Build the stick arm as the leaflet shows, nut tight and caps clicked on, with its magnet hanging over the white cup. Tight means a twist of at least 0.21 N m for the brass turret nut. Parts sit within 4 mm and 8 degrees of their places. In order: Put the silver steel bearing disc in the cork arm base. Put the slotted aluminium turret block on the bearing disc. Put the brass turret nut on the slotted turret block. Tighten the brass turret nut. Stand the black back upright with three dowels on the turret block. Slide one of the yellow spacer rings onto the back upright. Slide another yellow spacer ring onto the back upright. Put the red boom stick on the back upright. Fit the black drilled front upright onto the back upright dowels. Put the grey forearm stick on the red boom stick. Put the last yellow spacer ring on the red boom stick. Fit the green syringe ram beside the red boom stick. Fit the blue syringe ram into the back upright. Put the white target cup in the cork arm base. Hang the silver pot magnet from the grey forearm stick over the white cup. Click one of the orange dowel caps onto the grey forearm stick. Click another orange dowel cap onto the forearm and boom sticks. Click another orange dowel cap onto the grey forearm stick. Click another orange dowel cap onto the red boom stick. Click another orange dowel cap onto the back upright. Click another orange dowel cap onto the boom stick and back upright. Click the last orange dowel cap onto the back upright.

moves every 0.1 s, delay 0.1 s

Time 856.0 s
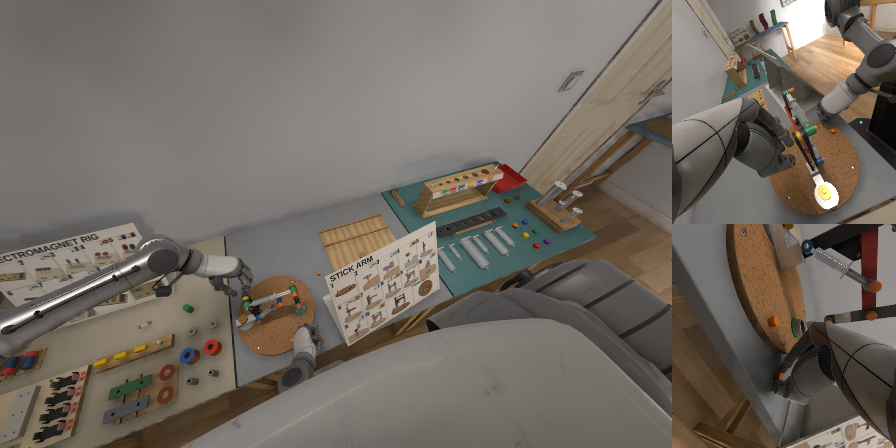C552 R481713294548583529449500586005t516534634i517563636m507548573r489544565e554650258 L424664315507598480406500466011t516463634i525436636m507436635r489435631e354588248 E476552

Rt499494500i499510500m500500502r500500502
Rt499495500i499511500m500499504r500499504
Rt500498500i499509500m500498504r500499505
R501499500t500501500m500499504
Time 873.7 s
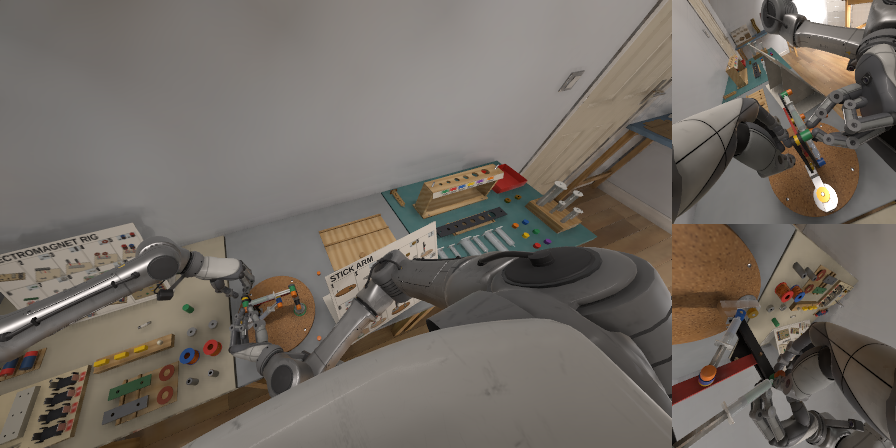C552 R434664301465500594419550469003t517539634i524561635m506555633r489546560e535635313 L426663314507598481407500464011t516463634i524436635m507436635r489435631e354588246 E476552

Rt499529487m500494497
Rt499530487
Rt499530487m500495498 Li503498501
Rt499530487
R500500506t499530487
Rt498530487
Rt498530487
Rt498530487
Rt498530487m500496499
Rt498530487 Li503497500
Rt498530487i498481492 L505500493
Rt497530487
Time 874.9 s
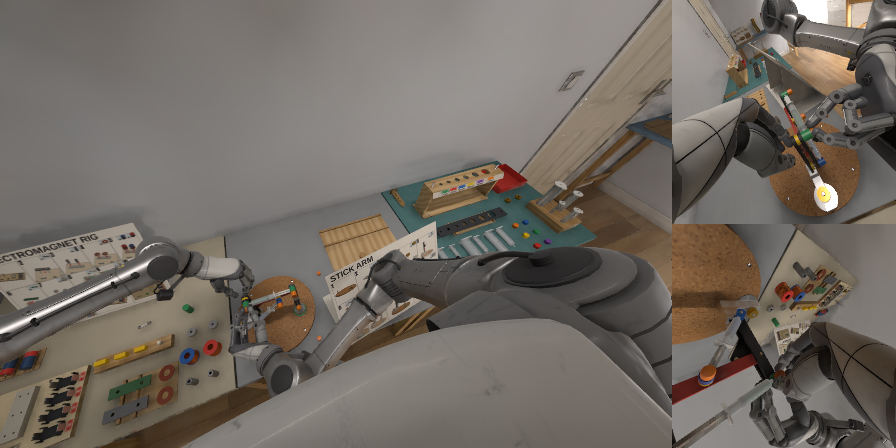C552 R434664300465500594419550469003t517539634i524561635m506554633r489546560e535635313 L426663314507598482407500464011t516463634i525436635m507436635r489435631e354588246 E476552

R501500505t497530487 L504499495
R502500503t497530487i495483492 L503499497
R502500501t504530486i495487494m499490494 L503499499
R503500498t503530487e498498502 L502499501i503498501
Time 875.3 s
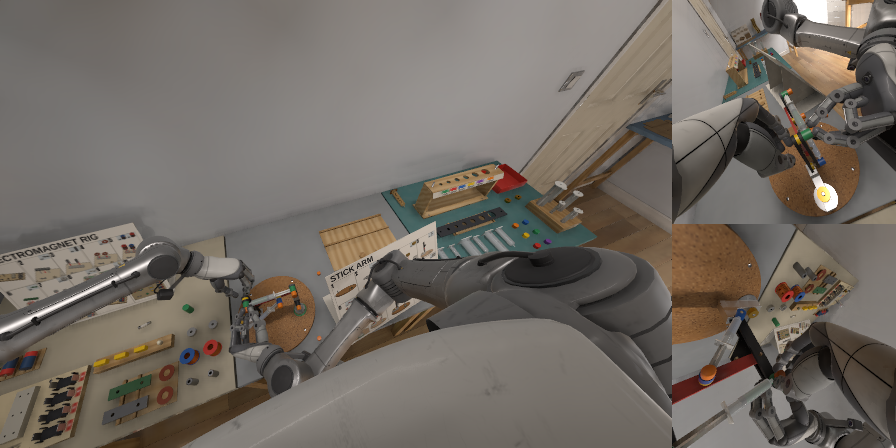C552 R434664300465500594419550470002t517539634i526561635m506555634r489546560e535635313 L426664314507598481407500464011t516463634i526436635m507436635r489435631e354588246 E476552

R503500497t501516495i499492497m500495497 L501499501
Rt500499501i501498500m502501501
Rt499497501m501505503
Rt500498500i500498499m501506503 Li500499501
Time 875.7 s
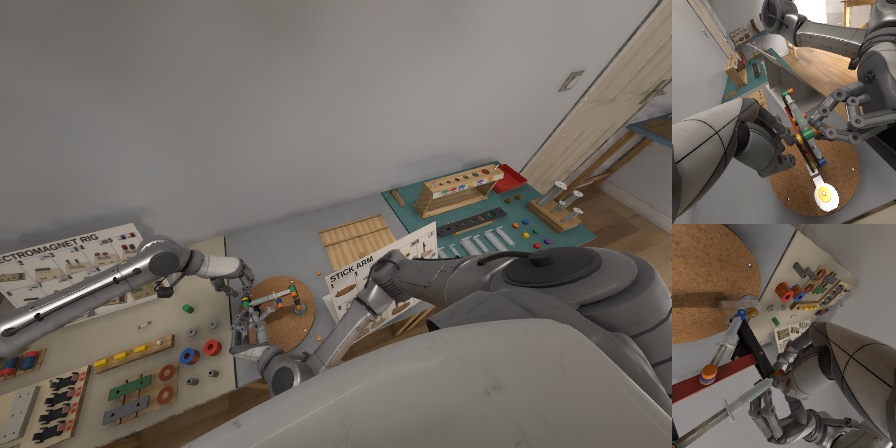C552 R434664300465500594419550470002t517539634i528563636m506551631r489546560e535635313 L425664315507598480406500465011t516463634i528435636m507436635r489435631e355589247 E476552

Rt500499499i500499498
Rt500499499i500500499m501507502 L502499499i499500501
Rt499495499i499504499m500512502r500500501 Li499500500
Rt499491500i500508500m501519503r500498505 Li499500500
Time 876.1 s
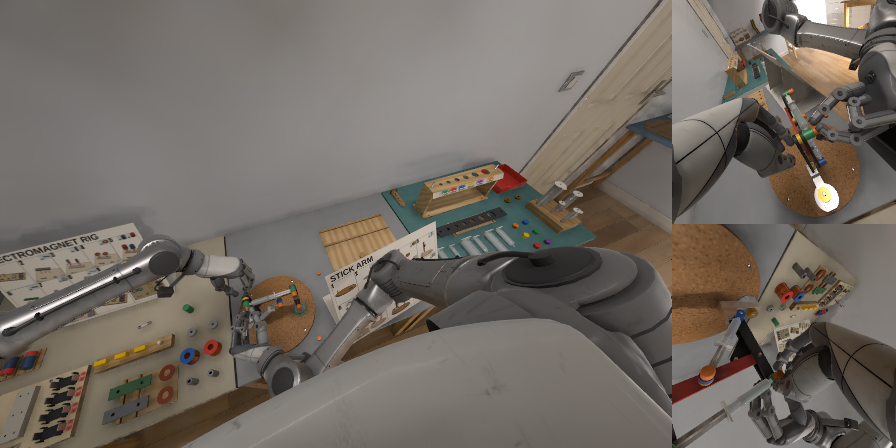C552 R434664300465500594419550470005t516537634i528563635m506553632r489546560e535635313 L426664315507598480406500465011t516463634i527435636m507436635r489435631e355589247 E476552

Ri498509500m501524503r500499506 Li499500499
Rt499496500m501517502r500499506 Li498500499
Rt500500501i499502501m500504501r500499506
Rm500496500
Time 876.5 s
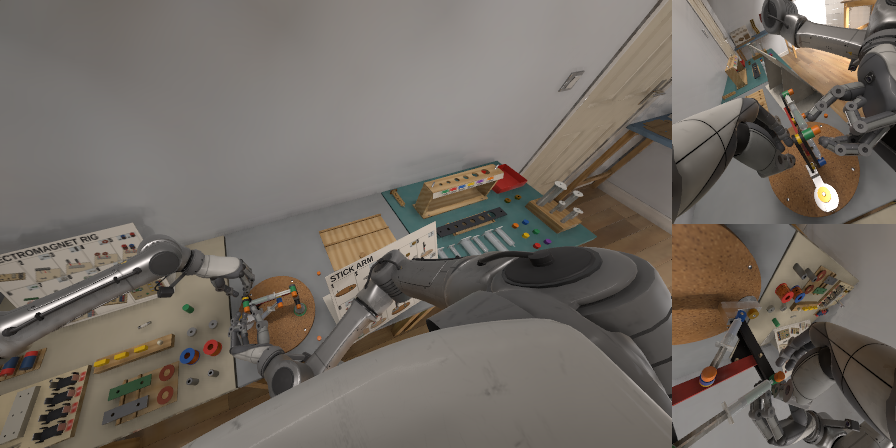C552 R435665300465500594419550470030t515529634i526572635m507577635r489545567e535635313 L426664315507598480406500465011t516463634i525435635m507436635r489435631e355589247 E476552

R502499498i500499500r500499503 L501499500
R503499494m500497500 L500499503i501501500
R505499490r500500501 L500499504
R506499488
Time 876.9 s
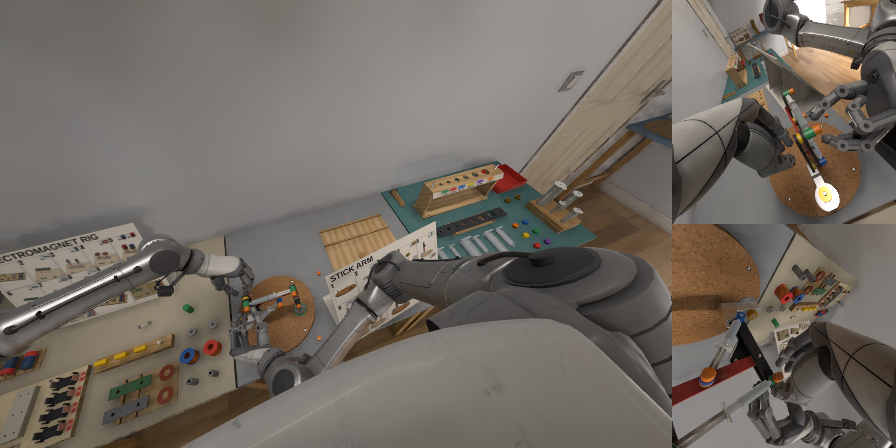C552 R435665298465500594419550470026t515530635i526571635m507572635r489543571e535635313 L425664316507598480406500465011t516463634i525436635m507436635r489435631e355589248 E476552

R505499490
R503499494
L501499499
hold
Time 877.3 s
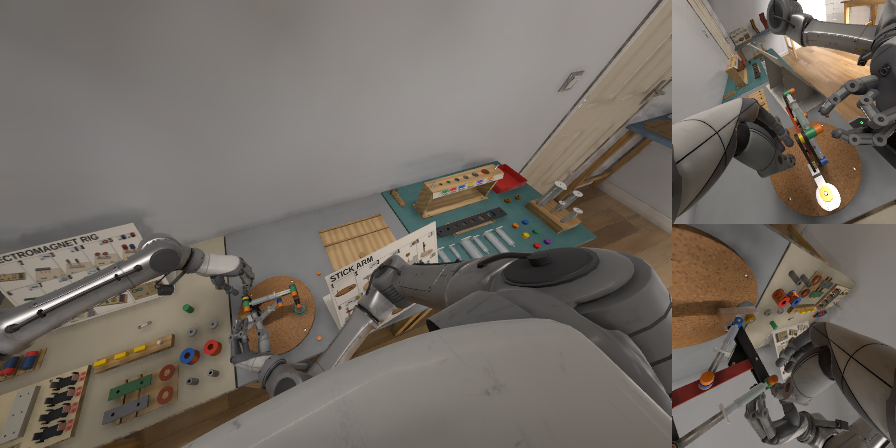C552 R436665295465500594419550470026t515530635i526571635m507572635r489544571e535636310 L425664316507598480406500465011t516463634i525436635m507436635r489435631e355589248 E476552

hold
R509494489496500499500
R517486481492500498500t500503499i500499500m500498500
R522473491487499497500t500504499m500499500e517497509
R524463509484499497500t501511497i499496499m500496498r500500498e521488524
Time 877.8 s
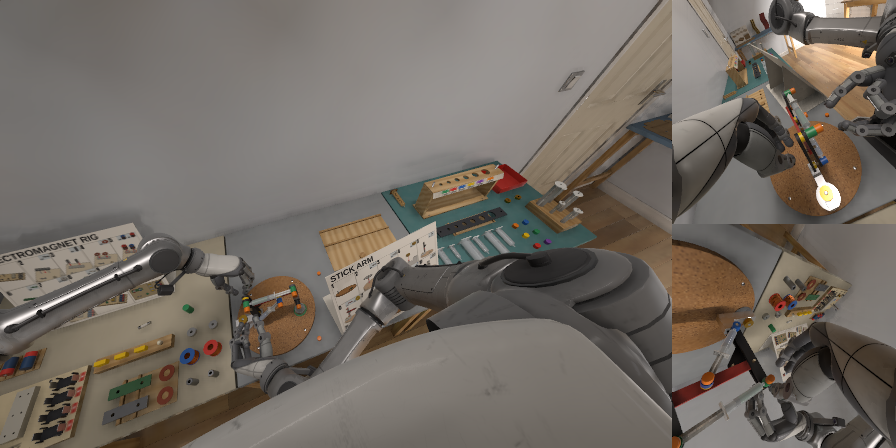C552 R441661290465509593420549465024t515531634i526571635m507571635r489544571e540637310 L425664316507598480406500465011t516463634i525436635m507436635r489435631e355589248 E476552

R523461525483499497500t500501500i500498500m500498500r500499500e525481533
R522465535483499496500t500505499i499497499m500497499r500500499
R520474541483500495500t500509497i499495498m500495498r500501497
R519485543483502495500t499498500i500501500m500501500r500500501
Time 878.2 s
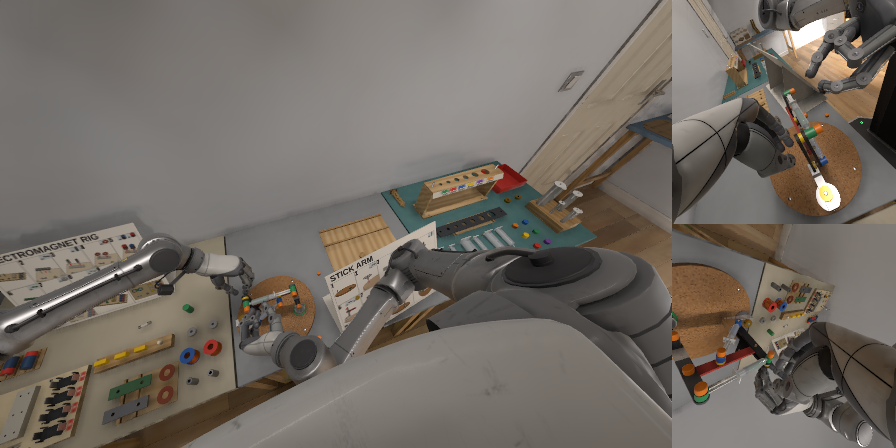C552 R449648300464531588424544453016t516536633i525568635m507568635r489543571e549630321 L425664316507598480406500465011t516463634i525436635m507436635r489435631e355589248 E476552

R517494545483503494500t499494502m500502502r500500502
R516500547483503494500i501503502m500503502
R515505549483504493500
R514509551483504493500
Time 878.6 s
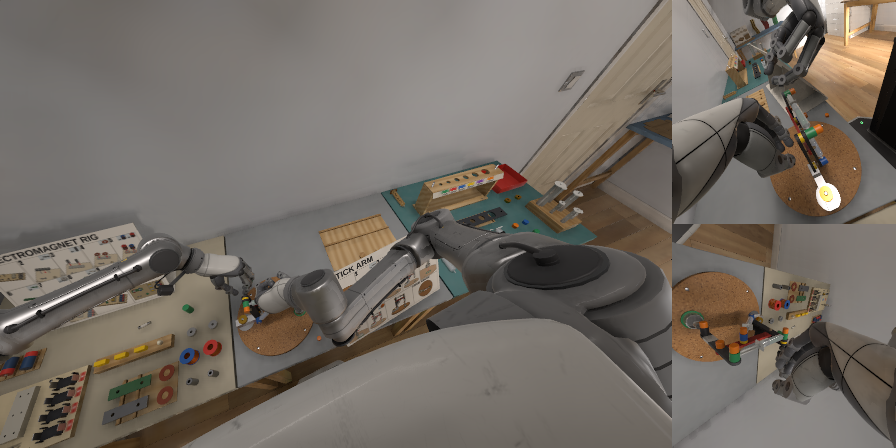C552 R456646318470555578426537445019t516534634i525569635m507569635r489543571e562616335 L425663316507598480406500465011t516463634i525436635m507436635r489435631e355588248 E476552

R514513549483504493500e522455525
R514516547483504493500
R514519544483504494500
R514522540482503494500
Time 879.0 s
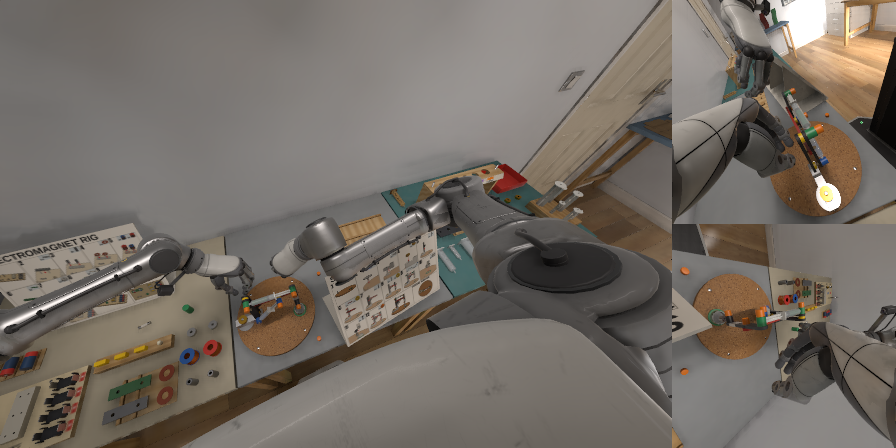C552 R463654341483578560426530440020t516533635i526568636m507569635r489544572e573595347 L425664316507598480406500465011t516463634i525436635m507436635r489435631e355589247 E476552

R515526533482503494500
R516531528482504494500
R516537519482503495500
R516541510482503497500
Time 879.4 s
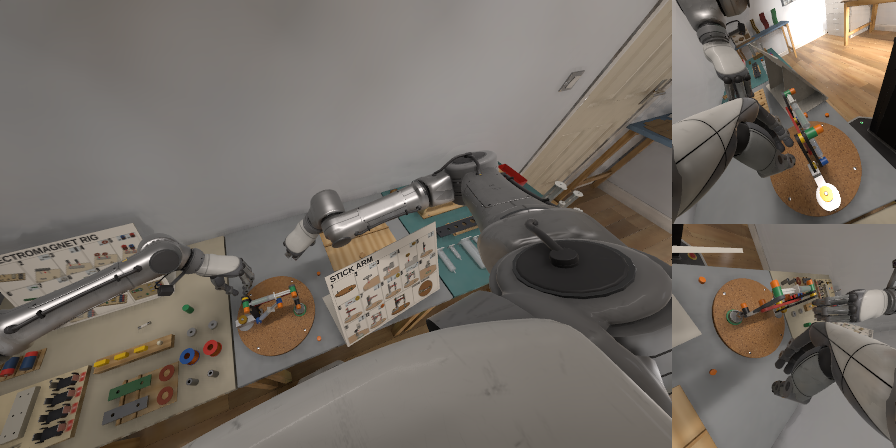C552 R469665353491591541425521437020t516533635i526568636m507569635r489544572e573586350 L425664316507598480406500465011t516463634i525436635m507436635r489435631e355589247 E476552

R516546502482503497500
R516550498483503497500
R514551498484502497500
R511550497485502497500
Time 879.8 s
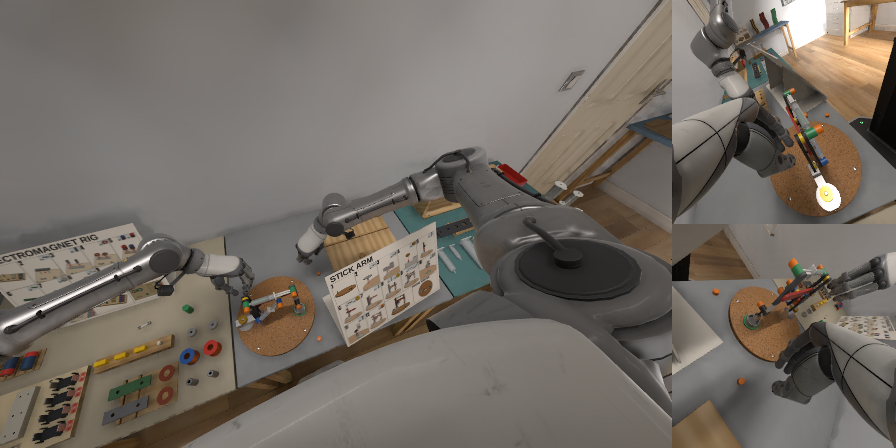C552 R476685355496599516423508437020t516533635i526568636m507569635r489544572e568587351 L425664316507598480406500465011t516463634i525436635m507436635r489435631e355588247 E476552

R505542497489501498500
R502533497495501498500
R501518498
R501505498500500500500
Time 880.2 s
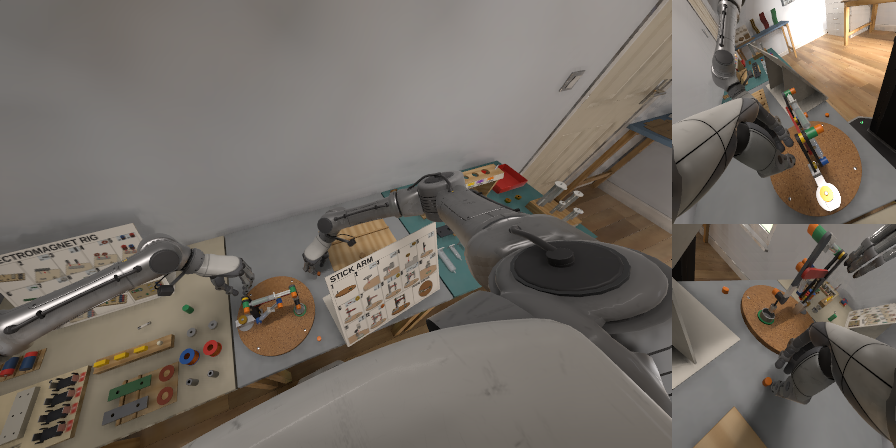C552 R479706354500600500422500438020t516533635i526568636m507569635r489544572e560601346 L425664315507598480406500465011t516463634i525436635m507436635r489435631e355588247 E476552

hold
R501499499
hold
hold
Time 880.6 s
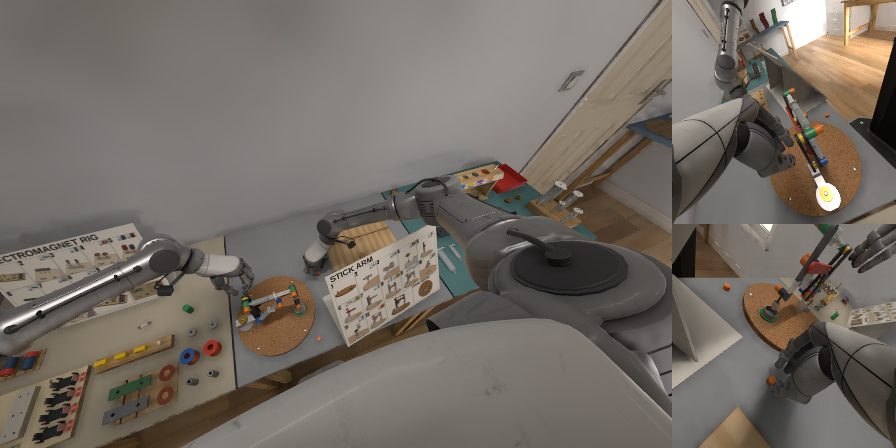C552 R479706354500600500422500438020t516533635i526568636m507569635r489544572e560601346 L425664316507598480406500465011t516463634i525436635m507436635r489435631e355589247 E476552

hold
hold
R501506499
R501512499500500499500
R501513499
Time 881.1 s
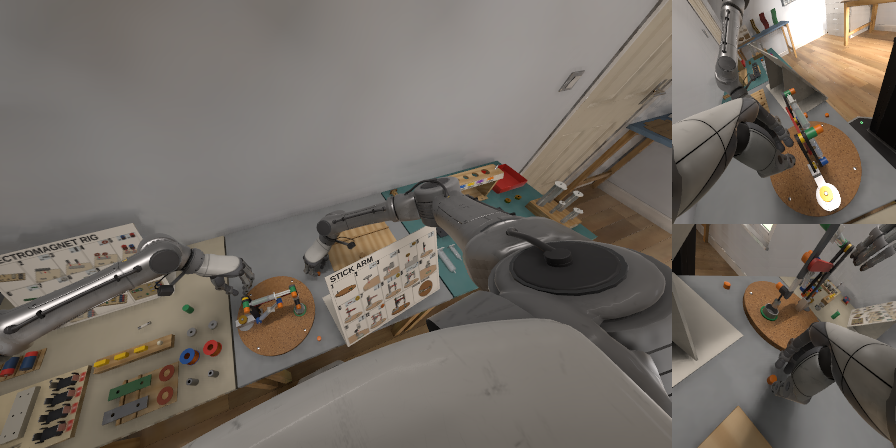C552 R479708354500600500422500438020t516533635i526568636m507569635r489544572e559602346 L425664316507598480406500465011t516463634i525436635m507436635r489435631e355588247 E476552

R500511499
R501509499
R501507499
hold
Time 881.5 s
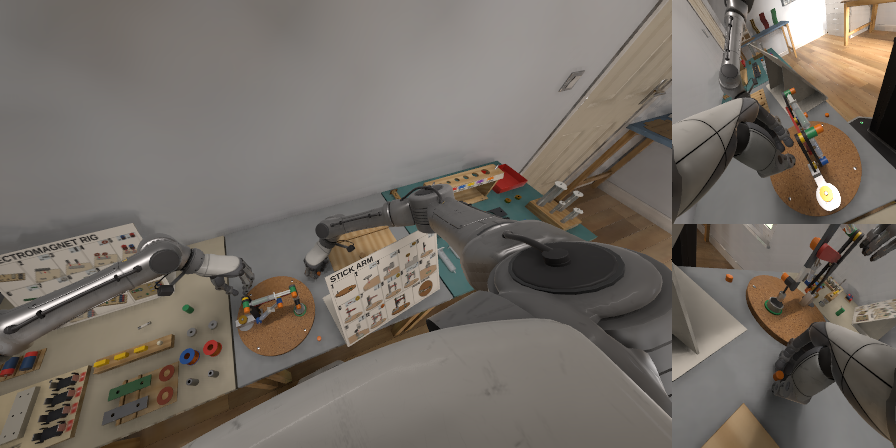C552 R479713354501600500422500438020t516533635i526568636m507569635r489544572e557606343 L425664316507598480406500465011t516463634i525436635m507436635r489435631e355589247 E476552

hold
R500501499t501505500i500496500m500497500
Rt501506500i500495500m500495500
Ri500494500
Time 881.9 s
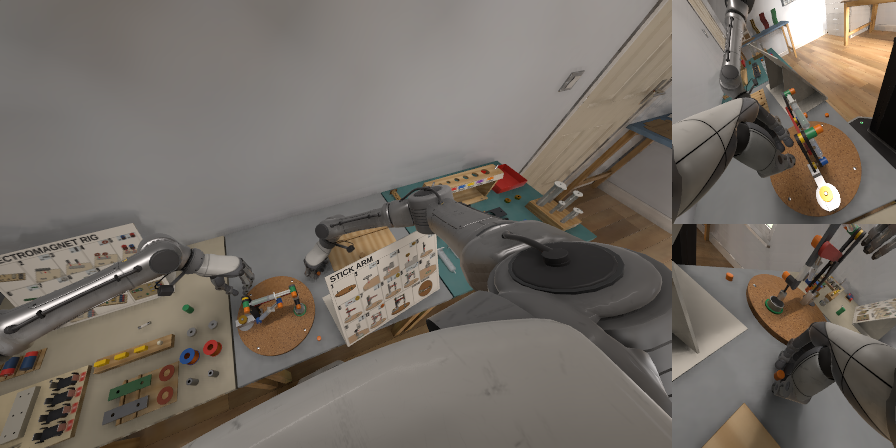C552 R479713354501600500422501438016t516533635i526565636m507566635r489544572e556606344 L425664316507598480406500465011t516463634i525436635m507436635r489435631e355589248 E476552

R500501499t501508499i500494500m500495500
Rt501508499i500494500m500495500
R500500498t501508499i500494500m500495500
Rt501503499i500498499m500499500
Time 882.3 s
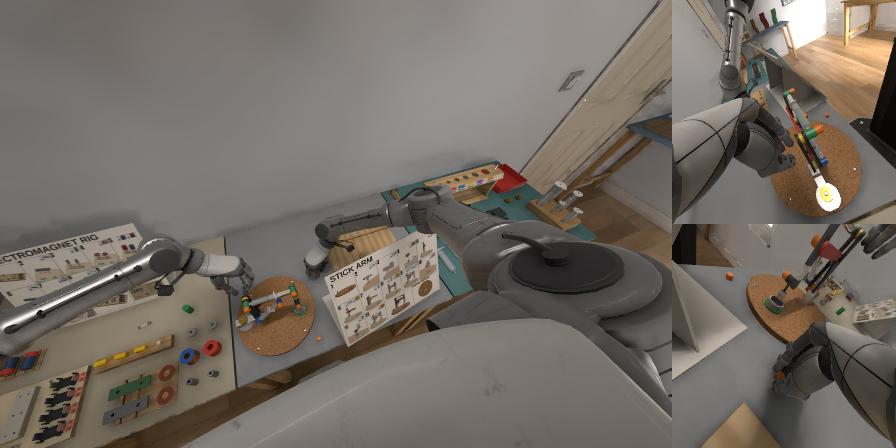C552 R479713354501600500422501438008t516537635i526560636m507561636r489544572e556606343 L425664316507598480406500465011t516463634i525436635m507436635r489435631e355589248 E476552

Rt501508497i499497498m500498498r500500499
R501498499t501513496i498496498m500496498r500500497
R500495498t501513496i498495498m500496498
R500488499t501512497r500500497
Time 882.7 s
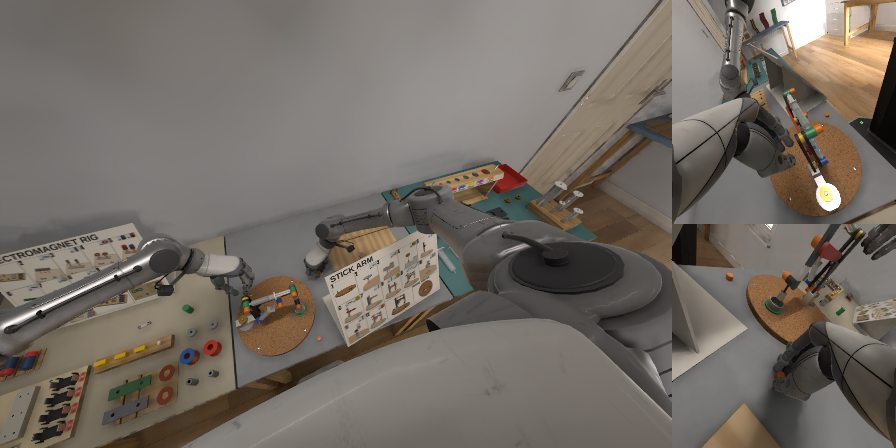C552 R479712354501600500422500438007t517539634i526561636m507562636r489544569e557606343 L425664316507598480406500465011t516463634i525436635m507436635r489435631e355588247 E476552

R500479499t501510497i499493498m499495497r500500497
R501480499500500501500t501510497r500500497e506487508
R501490499t501510497r500500497
R501497499t501511497r500501497
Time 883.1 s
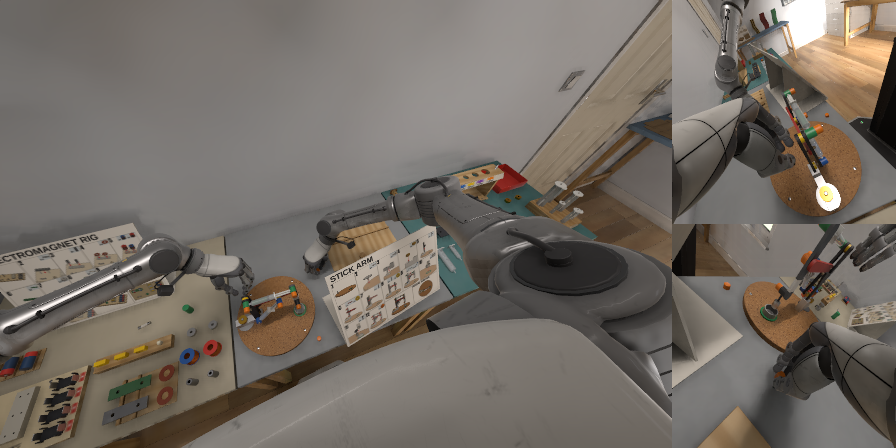C552 R479706354500600500422500438006t517538635i526560636m506561635r489544566e560601346 L425663316507598480406500465011t516463634i525436635m507436635r489435631e355588247 E476552

Rt501511497r500501497
Rt501511497r500501497
Rt501511497r500501497
Rt501511497
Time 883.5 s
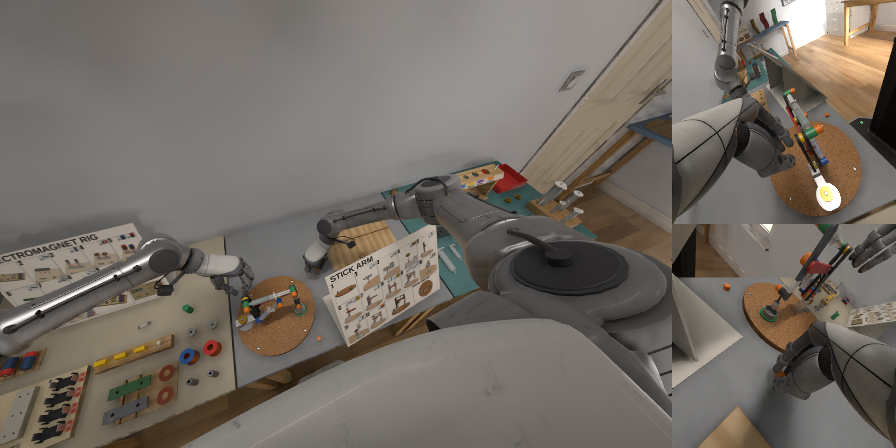C552 R479706354500600500422500438006t517539635i526560636m506561635r489545562e560601346 L425663316507598480406500465011t516463634i525436635m507436635r489435631e355588247 E476552

R500490499502500500500t500511497r500501499 L500506502499500499500
R499475500504499501500t500510497r500501499 L497517507496500499500
R497461501508499502500t500510497 L497526509494500498500
R496452502512498502500t500511497m500496499 L497529509494500498500
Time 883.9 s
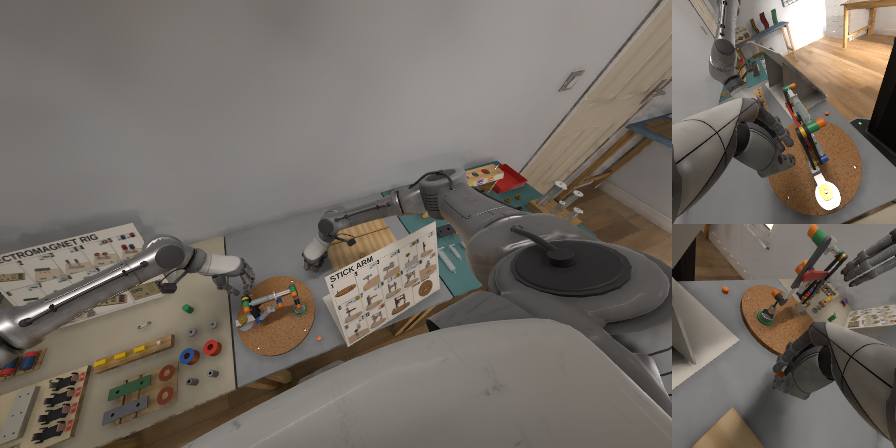C552 R478699354499600504422502437006t517538635i526560636m506561635r489546560e562597348 L424668318509597476406500465011t516463634i525436635m507436635r489435631e356590249 E476552

R493448501513497503500t500511497 L500523501496500498500
R491447501514497503500t500511496 L504510491498500499500
R491448497515497503500t500510497m500495498 L505501487
R490450492516497504500t500510497
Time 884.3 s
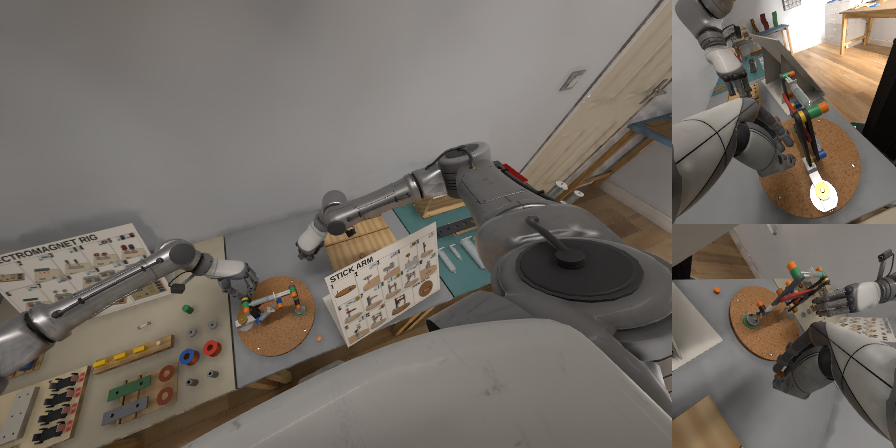C552 R475677356495597524424512436006t517539635i526560636m506562635r489546560e570584352 L425676316511595471406500465011t516463634i525436635m507436635r489435631e360596252 E476552

R489456483517497506500t500510497 L501499497
R489463473517497507500t500510497
R490470464516497508500t500510497
R489475457516497509500t500510497
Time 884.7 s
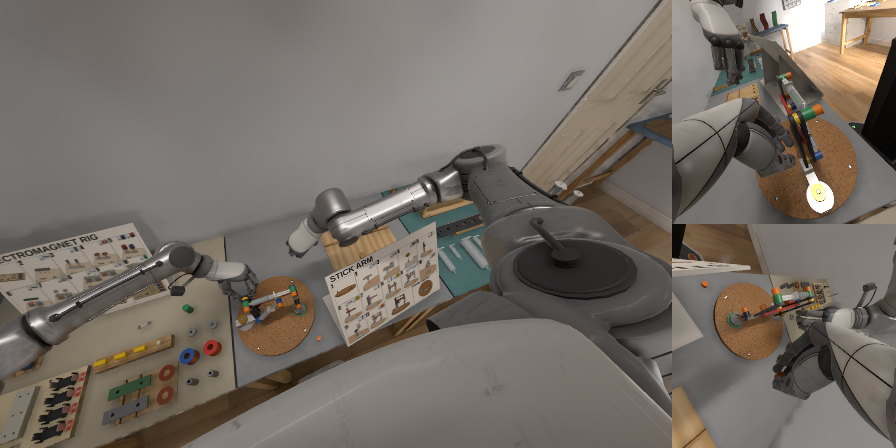C552 R469657346484586549426522437006t517539635i526560636m507562635r489546560e578587348 L425676316511595471406500465011t516463634i525436635m507436635r489435631e360596251 E476552

R490480452516497509500t500510497
R490485448516498510500t500510497
R490490446516498510500t500510497
R490493446516497509500t500510497
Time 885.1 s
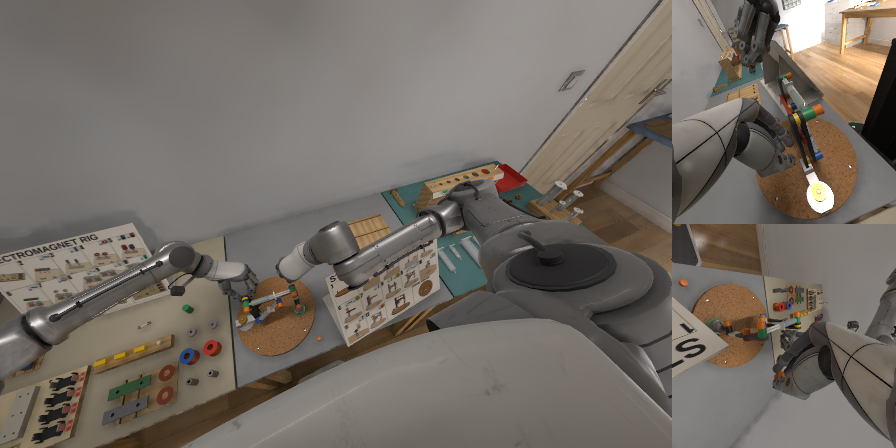C552 R464650329472572564425525439006t517539635i526559636m507562635r489546560e578600342 L425676316511595471406500465011t516463634i525436635m507436635r489435631e360596251 E476552

R488498447516498509500t500510497
R486503448517498508500t500510497
R483510451518499507500t500510497e473545459
R481517455518500506500t500510497
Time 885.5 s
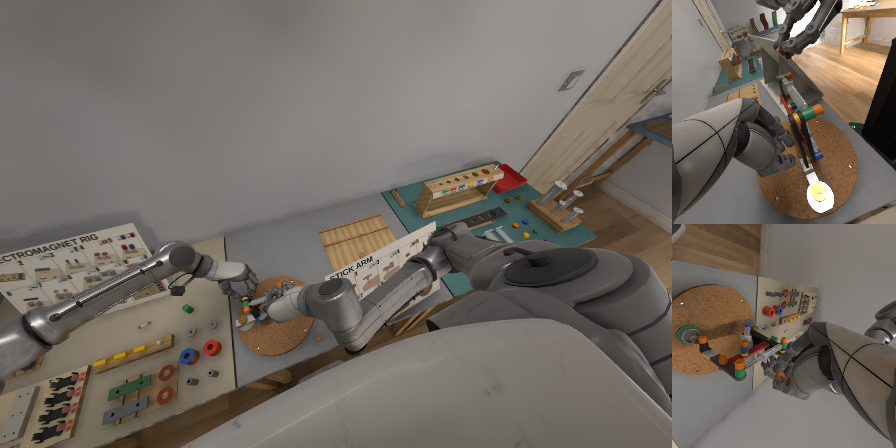C552 R457649306462548579423531444006t517539635i526559636m507562635r489546560e567627322 L425676316511595471406500465011t516463634i525436635m507436635r489435631e360596252 E476552

R478525461518501504500t499510497
R476534468518501502500t499510497
R475540476518502500500t499510497e468520468
R473544483518503500500t499510497e465515473
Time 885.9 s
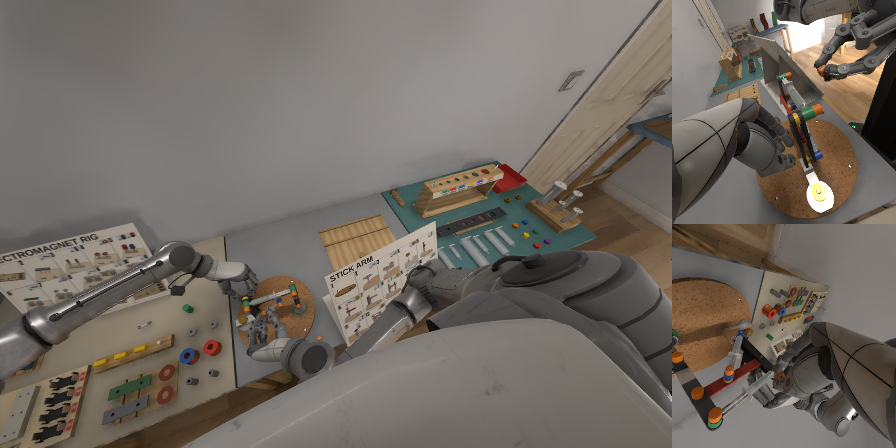C552 R448660294462526589421540454006t517539635i526559636m507562635r489546560e558638308 L425676316511595471406500465011t516463634i525436635m507436635r489435631e360596252 E476552

R473541494518502500500t499510497
R475534506516501500500t499510497
R480523516512500500500t499510497
R488511521505500500500t499510497
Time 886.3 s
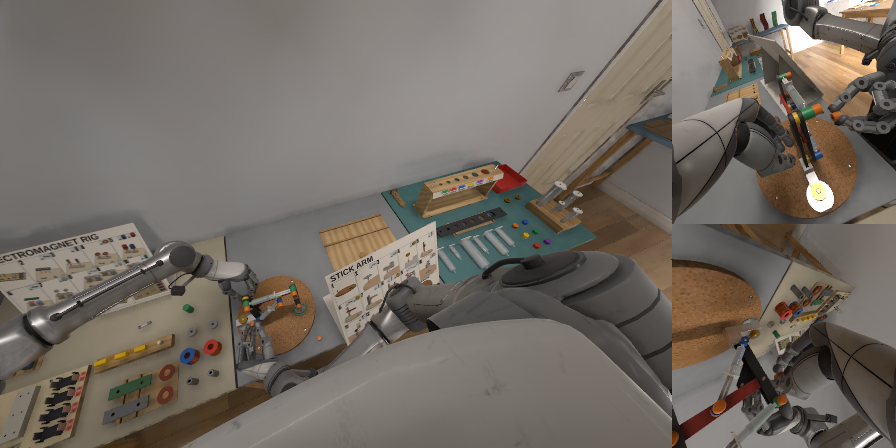C552 R437675293466502594419550469006t517539635i526559636m507562635r489546560e544643299 L425676316511595471406500465011t516463634i525436635m507436635r489435631e360596252 E476552

R495502518t499510497
R499499509t499510497
Rt499510497
R501499500t499510497
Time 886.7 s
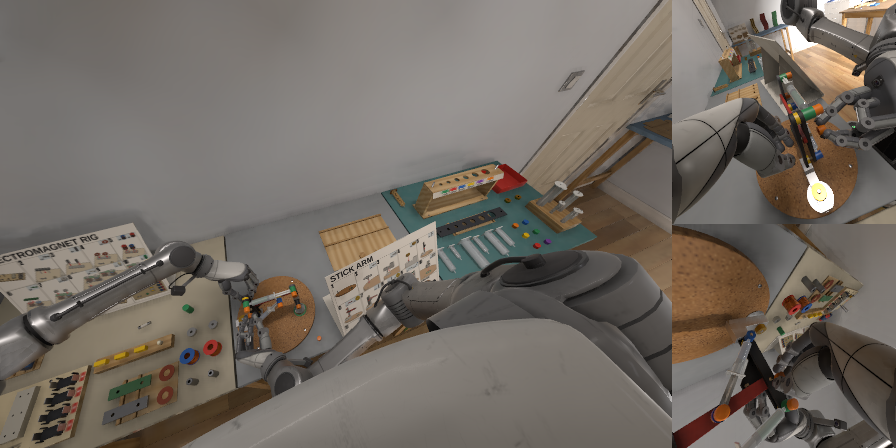C552 R434676299466500594419550470006t517539635i526559636m507561635r489546560e541642300 L425676316511595471406500465011t516463634i525436635m507436635r489435631e360596252 E476552

Rt499510497
Rt499510497
Rt499510497
Rt499510497
Rt499510497
R501500500t499510497 L502499498
